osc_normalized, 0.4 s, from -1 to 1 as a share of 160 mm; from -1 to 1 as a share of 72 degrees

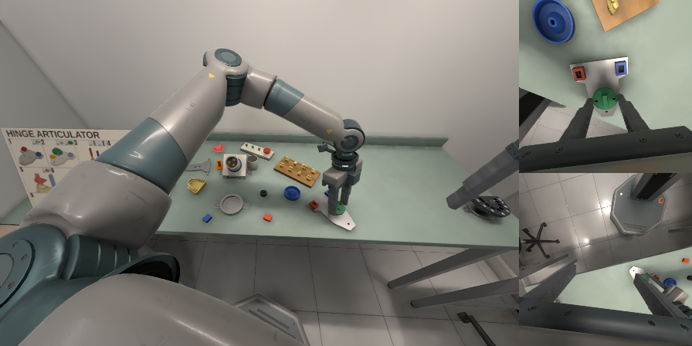R 440 -283 299, 0 0 -100, 0 100 0, 128. L 536 -74 49, -12 -24 -96, 88 -47 0, 54. Base. Head 25 47. Camera 128 32 563, 62 29 -73, 43 -90 0

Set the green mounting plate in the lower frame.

[0.000, 0.000, 0.000, 0.000, 0.000, 0.000, -1.00, 0.003, 0.013, 0.000, 0.000, 0.000, 0.000, 0.31, 0.000, 0.000, 0.000, 0.000, 0.000]
